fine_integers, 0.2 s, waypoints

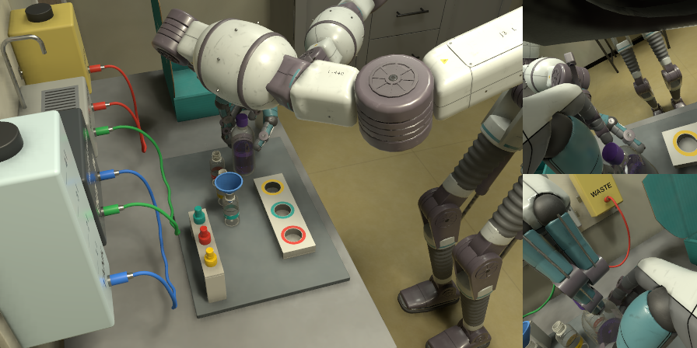R 655 -118 97, 50 71 -50, 82 -57 0, 46, tips 21 25 153, 31 91 155, 6 91 154. L 658 -116 167, 0 -1 -100, 97 26 0, 19, tips 21 -31 153, 23 -85 155, 9 -55 93. Base. Camera 890 853 901, -20 -71 -67, -96 29 -2
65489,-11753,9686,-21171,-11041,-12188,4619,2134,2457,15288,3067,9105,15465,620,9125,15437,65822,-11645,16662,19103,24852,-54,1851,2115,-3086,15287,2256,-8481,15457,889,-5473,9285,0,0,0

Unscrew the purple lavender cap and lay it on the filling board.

65546,-11769,9589,-21166,-11036,-12215,3095,2208,5925,14298,2930,6644,14797,645,8122,15208,65812,-11663,16671,18989,24927,-73,872,2115,-3886,15287,2356,-7681,15457,886,-5481,9306,-9,-20,0
